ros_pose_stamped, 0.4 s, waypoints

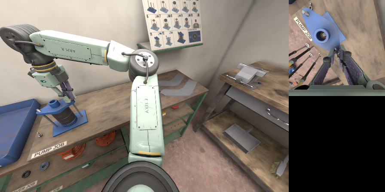R 601 320 173, 0 1 -100, 99 -15 0, 13. Base. Camera 239 -7 486, 74 -7 -67, -9 -100 0
pose: {position: {x: 0.6012, y: 0.3199, z: 0.1732}, orientation: {x: -0.759, y: -0.651, z: -0.002, w: 0.002}}
gripper: {position: 0.0130}
base: {forward: 0.0000, left: 0.0000, turn_left: 0.000}

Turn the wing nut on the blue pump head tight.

pose: {position: {x: 0.6009, y: 0.3194, z: 0.1741}, orientation: {x: -0.976, y: -0.216, z: -0.003, w: 0.000}}
gripper: {position: 0.0000}
base: {forward: -0.0009, left: 0.0005, turn_left: 0.000}
